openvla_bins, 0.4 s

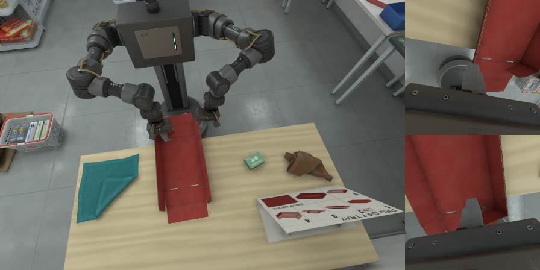R -187 20 983, 16 60 79, -98 20 4, 0. L 2 -47 1009, -23 53 81, -96 2 -28, 0. Base. Camera 995, -2 -45 -89

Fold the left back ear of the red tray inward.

140 176 118 111 119 135 0 129 101 168 135 119 134 0 128 128 128
